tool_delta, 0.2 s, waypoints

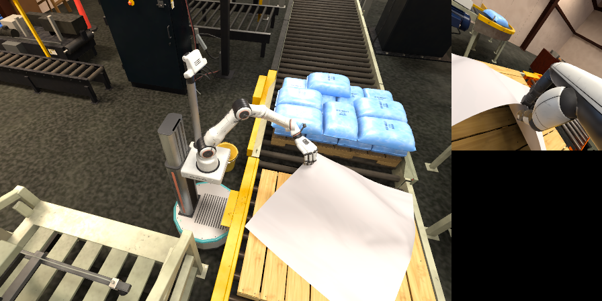R 579 1299 1018, 23 94 -27, 53 -35 -77, 0, tips 22 54 177, 29 74 179, 6 71 178, -17 67 171, -39 73 155. Camera 2328, -1 76 65, 100 1 0

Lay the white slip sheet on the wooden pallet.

R497448508499499493501t503534486i499478491m501491496r500500500l500501500
